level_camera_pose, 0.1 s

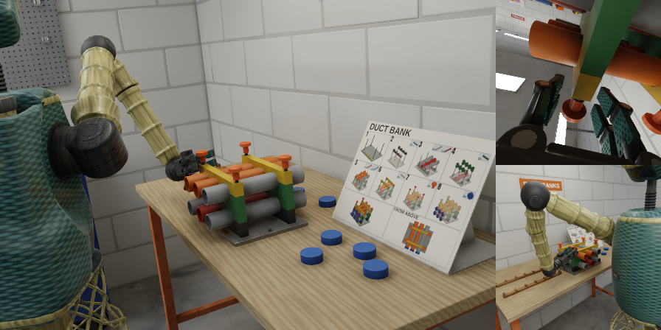R -179 349 1435, 50 -30 -81, 85 -1 52, 54. Base. Camera 526, -3 25 97, 99 10 0
R455587609550470419585499552054 B500500500

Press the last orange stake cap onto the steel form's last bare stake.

R455587609550470419585500553055
